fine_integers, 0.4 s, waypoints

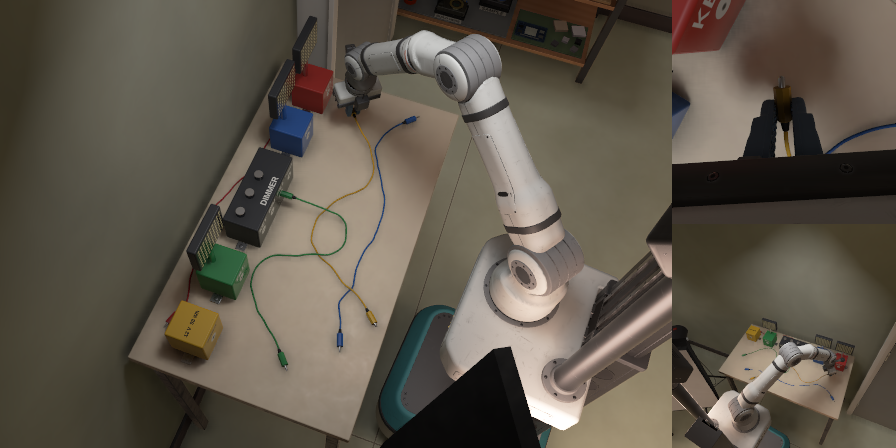R 605 -317 62, 11 -12 -99, -71 -70 0, 13. Base. Camera 228 683 1416, 18 -44 -88, -90 -43 3
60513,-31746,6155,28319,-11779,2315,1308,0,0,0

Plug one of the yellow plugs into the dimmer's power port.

59716,-18746,6821,30595,-5055,2497,29,0,0,0
